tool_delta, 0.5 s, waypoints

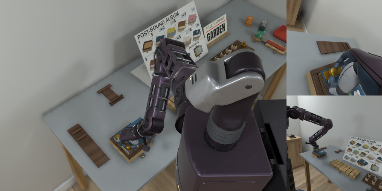R -63 1036 599, 0 100 0, -97 0 23, 10, tips 14 23 90, 15 54 92, 6 37 53, -8 36 47, -18 35 43. Base. Camera 1895, 0 77 64, 100 0 0

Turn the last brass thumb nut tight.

R501501499500500393506t500496500i499506499m500500509r500499506l501499506 B500500500
